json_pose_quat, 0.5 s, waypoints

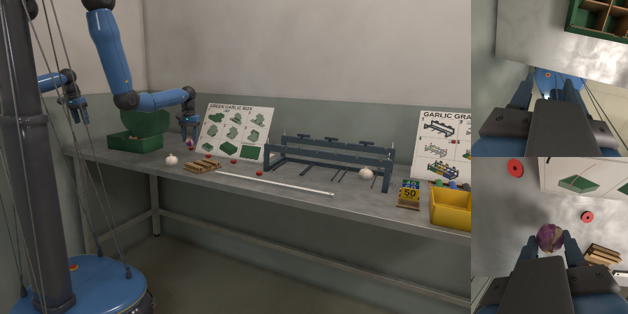R 469 -324 89, 4 1 -100, 23 -97 0, 47. L 274 190 166, 21 0 -98, 0 -100 0, 55. Base. Camera -809 -1180 435, 87 41 -27, 43 -90 1
{"right": {"position": [0.469, -0.324, 0.089], "rotation": [0.001, -0.993, -0.116, -0.020], "gripper": 0.047}, "left": {"position": [0.274, 0.190, 0.166], "rotation": [0.002, 0.995, 0.000, 0.104], "gripper": 0.055}, "base": [0.000, 0.000, 0.000]}

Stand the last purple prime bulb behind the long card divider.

{"right": {"position": [0.485, -0.177, 0.114], "rotation": [-0.012, -0.923, -0.382, -0.035], "gripper": 0.045}}
